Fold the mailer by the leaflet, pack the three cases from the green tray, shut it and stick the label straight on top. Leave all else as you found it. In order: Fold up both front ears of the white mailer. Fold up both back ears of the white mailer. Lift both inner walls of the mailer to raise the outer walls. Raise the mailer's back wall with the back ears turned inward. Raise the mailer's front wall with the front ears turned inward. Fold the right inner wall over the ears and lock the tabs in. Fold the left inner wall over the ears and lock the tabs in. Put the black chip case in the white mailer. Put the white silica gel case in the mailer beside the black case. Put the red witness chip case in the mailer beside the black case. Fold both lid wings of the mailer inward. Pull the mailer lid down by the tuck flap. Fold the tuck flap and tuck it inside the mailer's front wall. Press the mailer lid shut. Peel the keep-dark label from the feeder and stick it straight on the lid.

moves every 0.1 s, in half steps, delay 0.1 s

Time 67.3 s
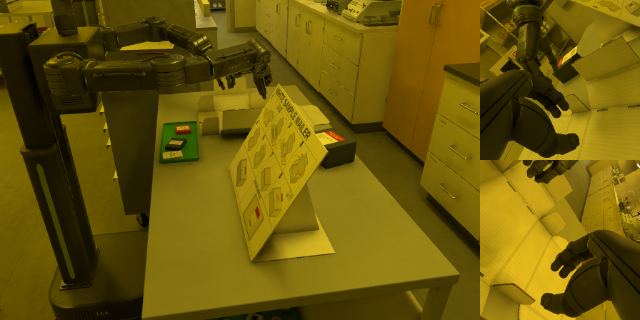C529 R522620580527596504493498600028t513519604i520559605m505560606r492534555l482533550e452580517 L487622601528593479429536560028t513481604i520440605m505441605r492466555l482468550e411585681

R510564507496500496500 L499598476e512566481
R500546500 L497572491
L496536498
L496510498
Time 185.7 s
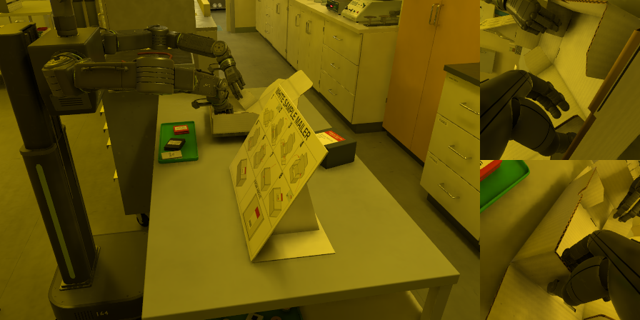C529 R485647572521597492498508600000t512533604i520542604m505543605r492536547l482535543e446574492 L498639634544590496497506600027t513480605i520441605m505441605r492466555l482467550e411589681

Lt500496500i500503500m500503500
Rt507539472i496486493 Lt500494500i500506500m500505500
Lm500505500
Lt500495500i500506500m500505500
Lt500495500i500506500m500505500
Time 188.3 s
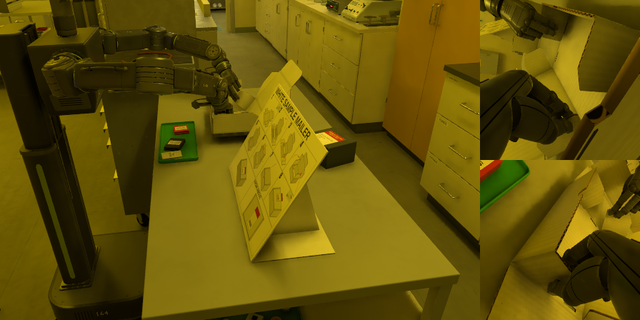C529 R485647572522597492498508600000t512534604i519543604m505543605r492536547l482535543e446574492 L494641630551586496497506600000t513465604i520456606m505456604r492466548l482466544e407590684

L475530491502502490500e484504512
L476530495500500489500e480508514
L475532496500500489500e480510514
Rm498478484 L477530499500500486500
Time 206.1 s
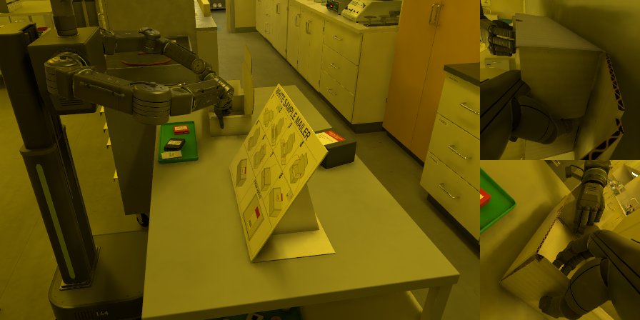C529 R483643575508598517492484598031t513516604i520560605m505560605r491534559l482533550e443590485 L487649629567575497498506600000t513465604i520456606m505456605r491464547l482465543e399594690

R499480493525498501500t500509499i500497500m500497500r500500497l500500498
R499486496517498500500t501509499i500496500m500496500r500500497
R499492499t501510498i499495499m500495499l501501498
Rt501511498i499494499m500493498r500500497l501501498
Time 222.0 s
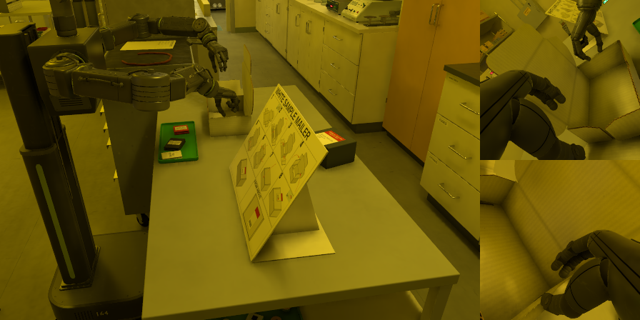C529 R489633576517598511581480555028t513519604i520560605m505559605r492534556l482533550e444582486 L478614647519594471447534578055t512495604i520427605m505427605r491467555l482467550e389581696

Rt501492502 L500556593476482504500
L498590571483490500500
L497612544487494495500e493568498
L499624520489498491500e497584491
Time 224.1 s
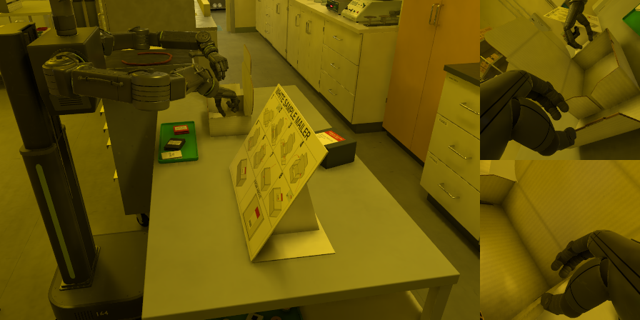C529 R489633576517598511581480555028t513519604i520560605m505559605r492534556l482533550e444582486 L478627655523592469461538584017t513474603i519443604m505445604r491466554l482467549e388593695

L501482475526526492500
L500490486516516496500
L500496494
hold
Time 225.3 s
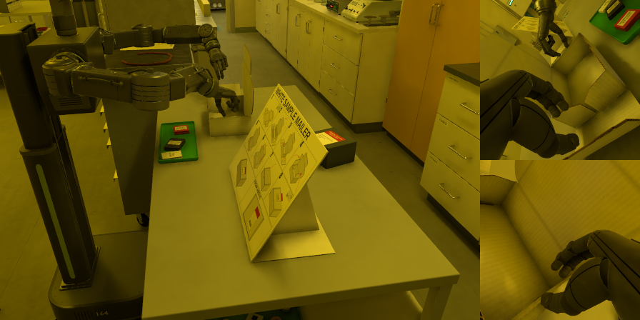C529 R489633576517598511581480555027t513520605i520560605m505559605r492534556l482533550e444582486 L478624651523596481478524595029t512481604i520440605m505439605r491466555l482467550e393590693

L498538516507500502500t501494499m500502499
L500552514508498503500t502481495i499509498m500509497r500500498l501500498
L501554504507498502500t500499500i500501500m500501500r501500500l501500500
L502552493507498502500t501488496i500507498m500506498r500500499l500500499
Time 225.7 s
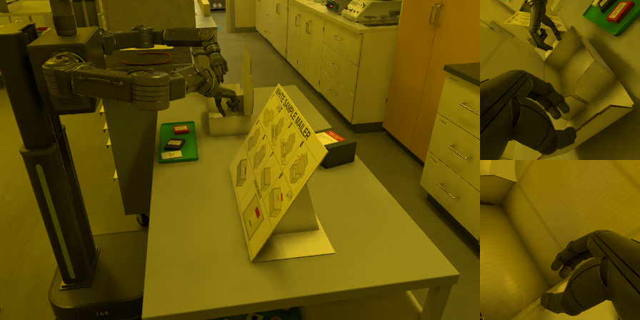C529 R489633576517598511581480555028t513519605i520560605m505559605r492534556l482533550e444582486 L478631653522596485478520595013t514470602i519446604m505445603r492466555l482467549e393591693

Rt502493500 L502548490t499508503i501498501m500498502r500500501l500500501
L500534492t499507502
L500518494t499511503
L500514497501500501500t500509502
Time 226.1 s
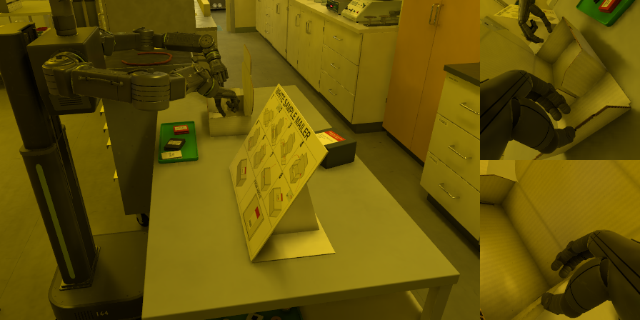C529 R489633576517598511581480555027t512520604i520560605m505559605r492534556l482533550e444582486 L478637652522597487477518596018t511475604i520445605m505444605r492466555l482467550e393594693

hold
Lt503499500
Lt503494500i500501500m500501500
Lt503492499i500505500m500505500
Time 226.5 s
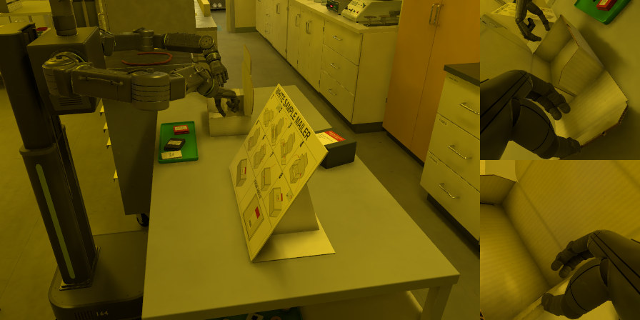C529 R489633576517598511581480555028t512519604i520560605m505559605r492534556l482533550e444582486 L478638653521597488477517596031t510487605i520444605m505444605r492466555l482467550e393594693

Rt503494502 Lt502493499
Li500505500m500505500
Lt502495499i500505500m500505500
Li500505500m500505500
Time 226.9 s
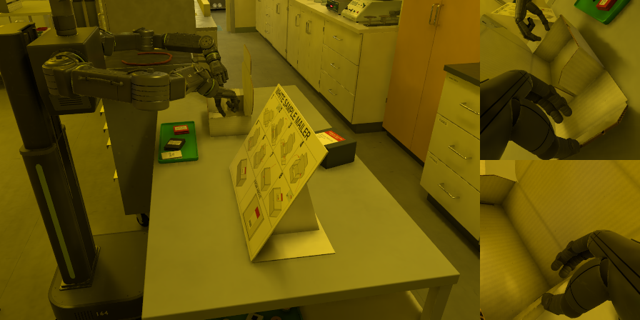C529 R489633576517598511581480555028t512519604i520560605m505559605r492534556l482533550e444582486 L478638653521597488477517596025t510487605i520450605m505449605r492466555l482467550e393594693

Lt503496500i500506500m500505500
Rt503494501 Li500506500m500505500
hold
Lt503482497i498505497m500505497r500500499l500500499
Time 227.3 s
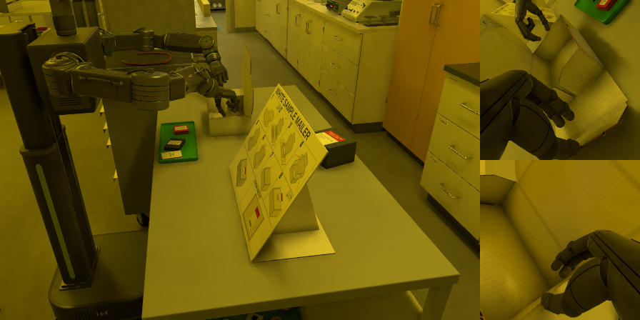C529 R489633576517598511581480555028t513519604i520560605m505559605r492534556l482533550e444582486 L478638653521597488477517596020t510488605i521456606m505455606r492466555l482467550e394594693

Lt505466490i496511493m499511492r500500498l500500498
Lt507454480i495516489m499516488r500500497l501500498
L502506493t507460480l501500498
Lt506473485m499509494r500500498l501499498
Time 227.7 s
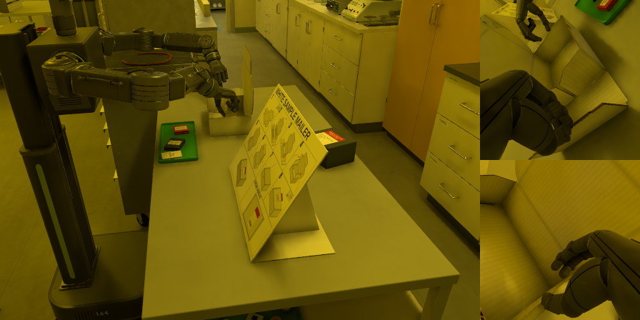C529 R489633576517598511581480555027t512520604i520560605m505559605r492534556l482533550e444582486 L477637653522597488477517596000t511469601i517464601m505463600r492466553l482467548e393594693

Li498510494r500500498
Rt504493502 Lr500500498l500500498
Lr500500498l500500498
Lr500500498
Lr500500498l500500498
Lr500499498l500499498
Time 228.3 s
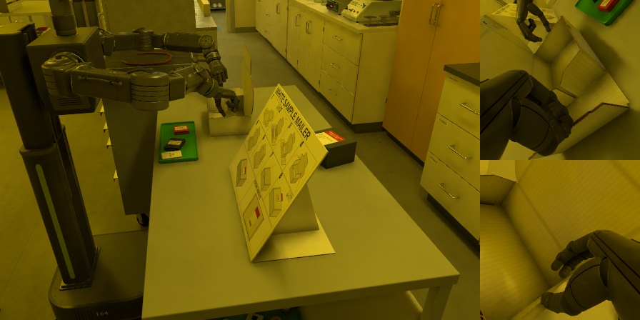C529 R489633576517598511581480555027t513520605i520560605m505559605r492534556l482533550e444582486 L477637652522597488477517596000t511468601i517464601m504463600r492466549l482467544e393594693

Rt503492501 Ll500500499
L503498500497502500500t505479489i499505496m500504496r500499500
L501484501493502498500t503496499i502490502m501490502r500500503l501501502
Rt503492501 L501472504489502497500t502514503i503477504m501480504l500501505
L500462506487502495500t501520504i502475503m501475505r500501506
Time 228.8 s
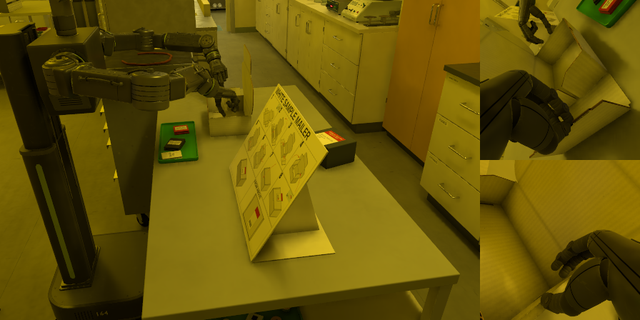C529 R489633576517598511581480555028t513519605i520560605m505559605r492534556l482533550e444582486 L478636652522596485478519595000t512466600i519458602m504458601r492466550l482467545e393594693

L498458507487502495500t500521504i500480502m501481503
L500458506486502497500t500511501
L498468504490502498500l500500501
Lt500501500r500500501l500500501
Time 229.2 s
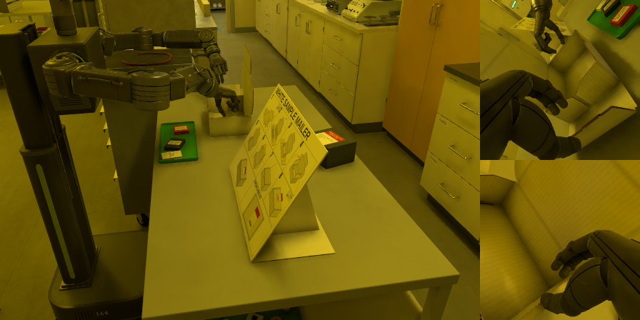C529 R489633576517598511581480555028t513519605i520560605m505559605r492534556l482533550e444582486 L478629653524594478479528594039t513487604i520435605m505436605r492467555l482467549e392594693

Lm500499500
Rt502493500
hold
hold
Rt502493501
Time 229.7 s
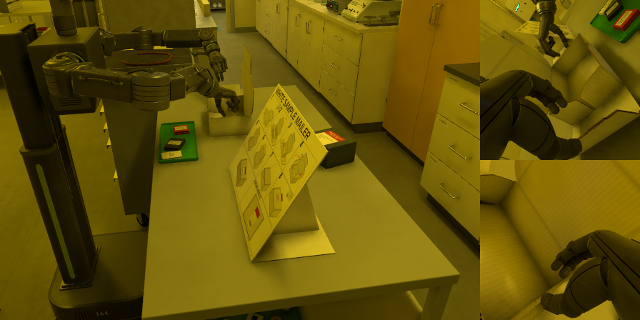C529 R489633576517598511581480555028t513519604i520560605m505559605r492534556l482533550e444582486 L478627654524594476480529594040t513487604i520435605m505434605r492467555l482467549e392593694

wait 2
Rt502494502 L500514503t500499500
L500530506t500491499i500504499m500504499r500500499
L500540503t500498500i500502500m500502500r499500500
L502544496501500501500t500491499i500505500m500504499r500500499e504508496
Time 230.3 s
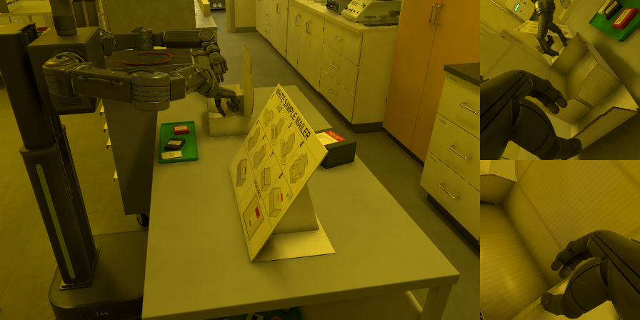C529 R489633576517598511581480555028t513519604i520560605m505559605r492534556l482533550e444582486 L477630654524594476480529594038t513486604i520435605m505435605r492467555l482467549e392594693

L502544490503500500500t500502501i500500501m500500501r500500501
L502540490l501500501
L500528492503500500500i500498500
Lt500502500
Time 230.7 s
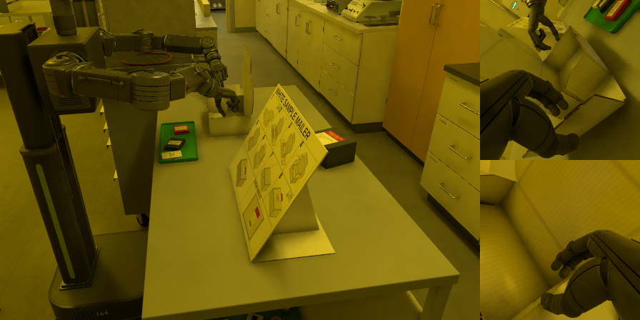C529 R489633576517598511581480555028t513519604i520560605m505559605r492534556l482533550e444582486 L478637653524594477480528594033t513483605i520438606m505437605r492467556l482468550e392596693

hold
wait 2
Lt500497500i500503500m500503500
Lt500495500i500505500m500506500
Rt502494501 Lt500495500
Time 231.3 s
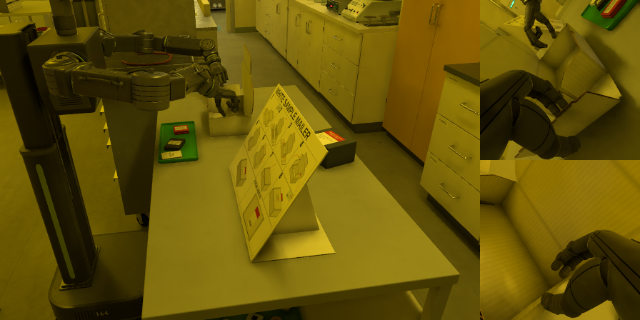C529 R489633576517598511581480555028t513519604i520560605m505559605r492534556l482533550e444582486 L478639653524595478479527594034t513484605i520437605m505437606r492467556l483468550e393596693

Lt500495500i500505500m500506500
Lt500496500i500505500m500506500
Lt500496500i500505500m500506500
Rt502494502 Lt500496500i500505500m500506500
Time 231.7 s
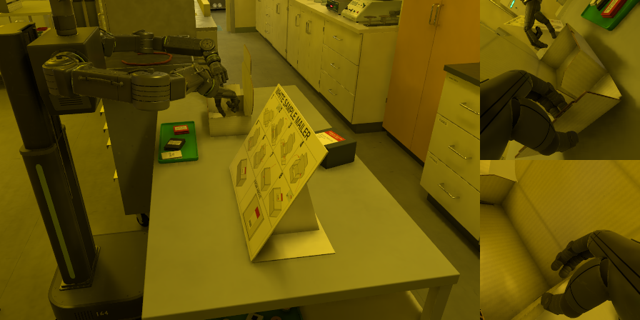C529 R489633576517598511581480555028t513519604i520560605m505559605r492534556l482533550e444582486 L478639653524595478479527594021t513478605i520444605m505445606r492467556l483468550e393596693

Lt500496500i500505500m500506500
Lt500495500i500505500m500506500
Rt502494501 Lt500495500i500505500m500506500
Lt500495500i500505500m500506500
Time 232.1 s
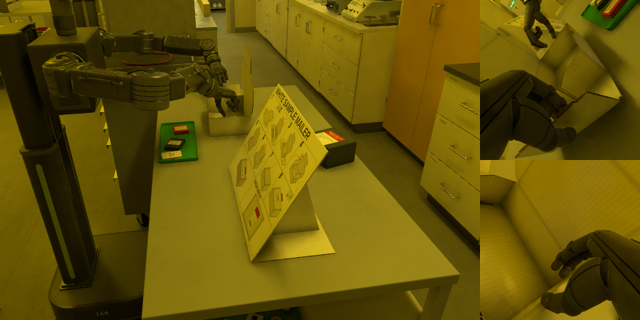C529 R489633576517598511581480555027t513520605i520560605m505559605r492534556l482533550e444582486 L478639653524595478479527594010t513474605i520450605m505452606r492467556l483468550e393596693

Lt500495500i500506500
Li500506500m500502499
Lt501484494i498507497m499509495r500499498l500500499
Lt504469483i497513492m498516489r500500497l500500498
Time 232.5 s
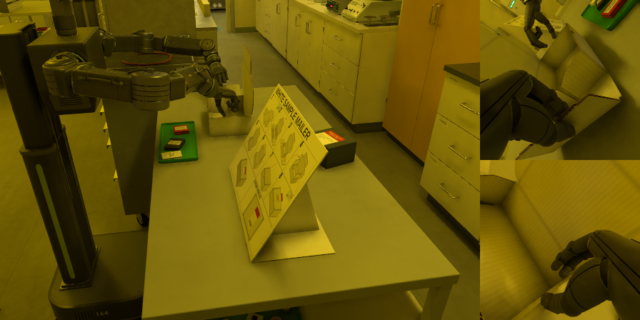C529 R489633576517598511581480555028t513519605i520560605m505559605r492534556l482533550e444582486 L478639653524595478479527594002t513470605i520456606m506456606r492467556l483468550e393596693

Lt507460472i495518488m497522485
Lt507462474r500500497l501500498
Lt506461473i493516491m497522485l501500498
Lr500500498
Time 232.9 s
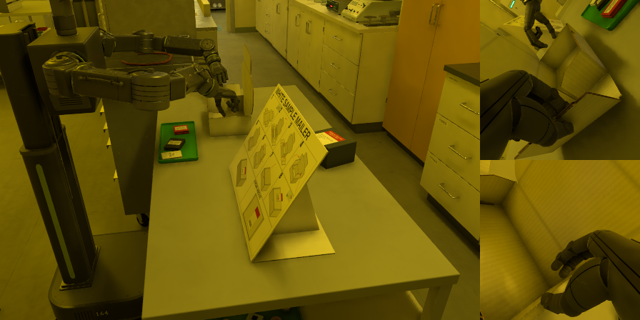C529 R489633576517598511581480555027t513519604i520560605m505559605r492534556l482533550e444582486 L478639653524595478480527594000t513467604i521458604m506457605r492466553l482467548e393597693

Lt507462474i495518490r500500498l500500498
Rt501493501
L500494492493500498500m497523484r500500498l500500498
L502484482483502497500
L504476472475504494500r500499498l500499498
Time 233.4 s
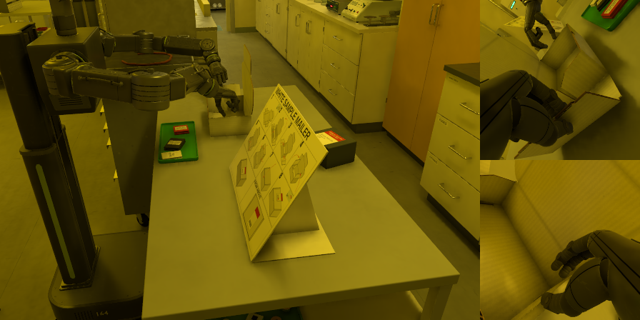C529 R489633576517598511581480555027t513519604i520560605m505559605r492534556l482533550e444582486 L478639652524594477480528594000t512467604i519458604m506457605r492466550l483467545e392597693

L504472463471506492500
L504470458473504492500
L504466455478504494500t508464475m497525482r499499499l500499499
L506466453
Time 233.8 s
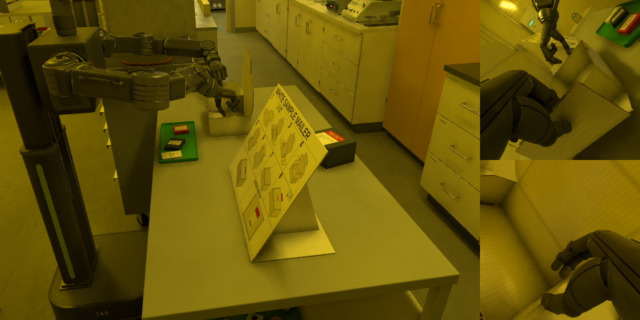C529 R489633576517598511581480555028t512519604i520560605m505559605r492534556l482533550e444582486 L478634647527588462484543589000t511465603i519457605m506456606r492466548l482466544e392599692

L506468448
Rt503494501 L506472442501500501500
L506478439510500505500r500499499l500499500
L506486442521498508500e524470494
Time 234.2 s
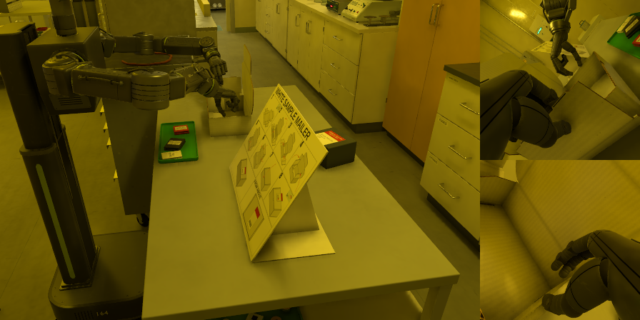C529 R489633577517598511581480555028t511519604i520560605m505559605r492534556l482533550e444582486 L479627640529586458485547587000t511466603i519457604m505456606r491465548l482466543e394598692

Rt503494501 L506494448528496509500e529462492
L504498455535494511500
L505500459538494511500t510465476m497526480
L505502465535494511500
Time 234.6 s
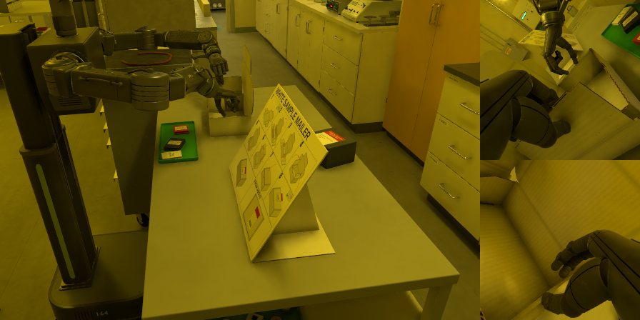C529 R489633576517598511581480555027t512520604i520560605m505559605r492534556l482533550e444582486 L480624632525593474480532593000t510465603i519457604m505456607r491464547l482465543e398592691

L504502475527494508500
L500506500510498502500
L498510527492502497500
L497516544485502495500
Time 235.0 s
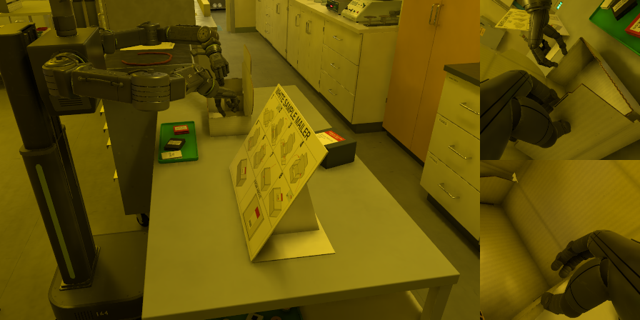C529 R489633576517598511581480555027t513519604i520560605m505559605r492534556l482533550e444582486 L480624628521597491476514596000t511465603i519457604m505456607r491464547l482465543e402587688

L497524547487502498500
L497532538499500501500
L498536530508498503500
L499530528504498502500t511465477m497527479
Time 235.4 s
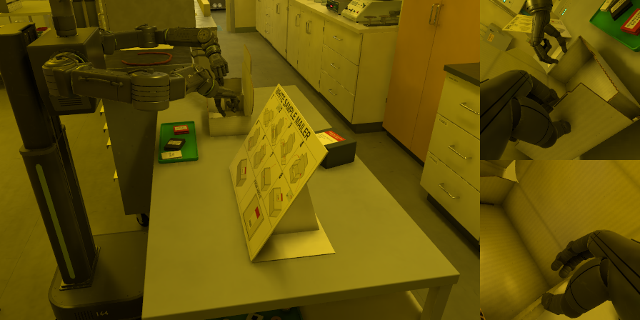C529 R489633576517598511581480555028t512519604i520560605m505559605r492534556l482533550e444582486 L479627636523596485478521595000t511465603i519457604m505456607r491464547l482465543e398590691

L498520530494502500500
L499510523489502500500
hold
hold
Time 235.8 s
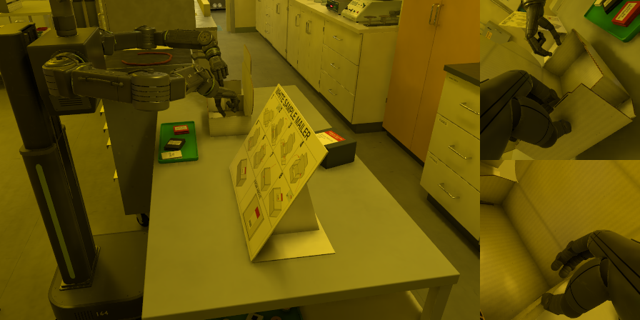C529 R489633576517598511581480555028t512519604i520560605m505559605r492534556l482533550e444582486 L479630641522596484478521595000t511465603i519458604m505456607r491464547l482465543e396592692

Li496518490m497527478
hold
Rt502494502 L500502500t509470483i497514492m497523483
L500502503t503488496i499506498m499510495
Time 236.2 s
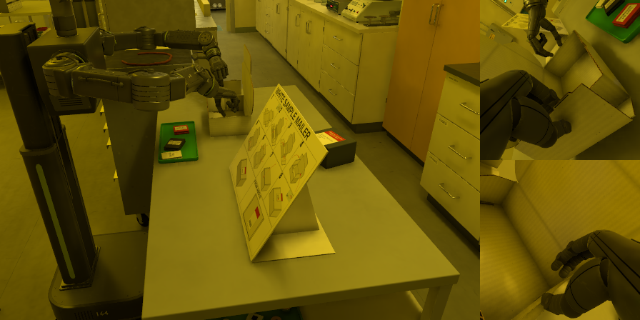C529 R489633576517598511581480555028t513519604i520560605m505559605r492534556l482533550e444582486 L479630642522596483478522595000t511465603i519457605m505456607r491464547l482465543e396592692

L500504506t500501500i501500500m500499500
L500504506i501499500
L500504506t500501499i500498499m500498499
L498504507t500501499i500498499m500498499
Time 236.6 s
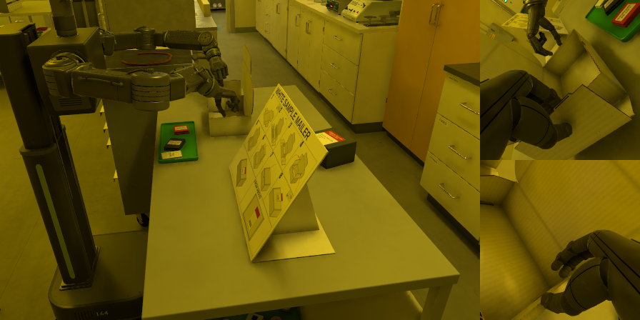C529 R489633576517598511581480555027t513520605i520560605m505559605r492534556l482533550e444582486 L479631643522596483478522595000t511468603i520456605m506454607r491464547l482465543e395592692

L498500507t501504500i500495500m500495499r500500501l500500501
L500474506t501512501i500489501m499488499r500500503l500502502e497484503
L500444503t501517501i500484501m500485499r500501503l501503503e500474503
L500430508496494501500t501519501i500481500m500483499r500502505l500501503e493468507
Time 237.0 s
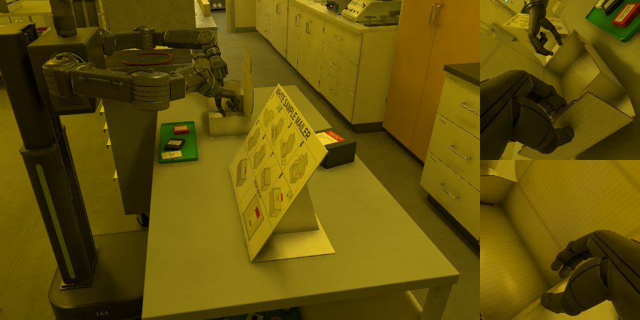C529 R489633576517598511581480555028t513519605i520560605m505559605r492534556l482533550e444582486 L478629644522596483478522595016t512475603i520448605m505446606r492464549l482466544e395592692

Rt501494500 L499434520490486504500t501517501i500482500m500484500r500501503l500500502e487478510
Rt501493500 L500456535481476509500t501510500r500500503l500500502
L502478545476470512500t500505500r500500502
L501492551474464513500
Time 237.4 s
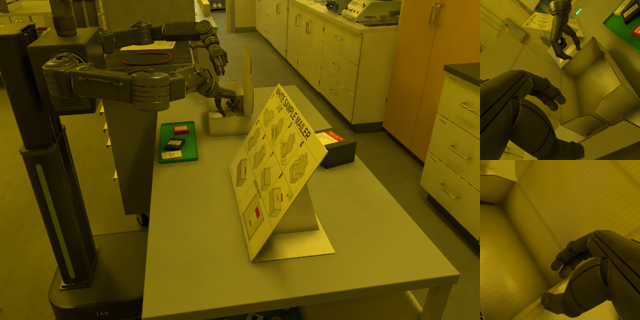C529 R489633576517598511581480555028t513519604i520560605m505559605r492534556l482533550e444582486 L478619648521595478468528591053t513493604i520428605m505428605r492466553l482467547e393588694

L501500554474464513500r500500502l500500501
L500512555473464512500l500500501
L499530551470468509500r500500501l501500501
L497564544472476502500l501500501
